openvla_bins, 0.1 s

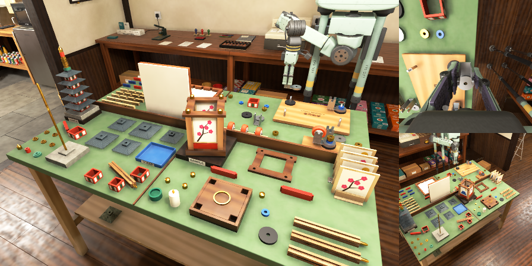R 448 -269 1271, 5 82 56, 43 -53 73, 30. Base. Camera 642, -5 -83 -56

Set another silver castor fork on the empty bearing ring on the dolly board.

122 133 123 128 128 128 44 128 128 128
